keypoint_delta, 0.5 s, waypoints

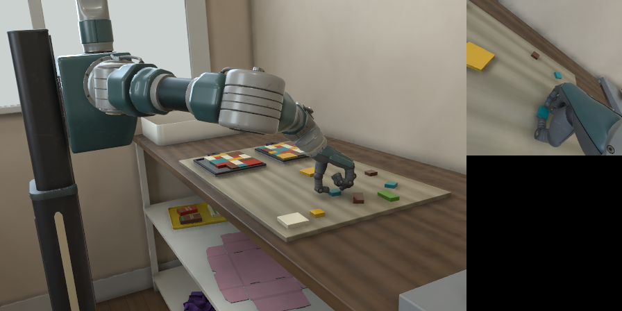R 226 384 1031, 0 100 1, 97 0 25, 15, tips 17 26 107, 17 68 108, 6 43 74, -10 40 66, -21 39 60. Base. Camera 400, -2 25 97, 100 7 0

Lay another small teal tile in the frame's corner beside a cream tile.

R500500500506501502494501499t500504498i501494498m500500499r500500500l501500500 B500500500
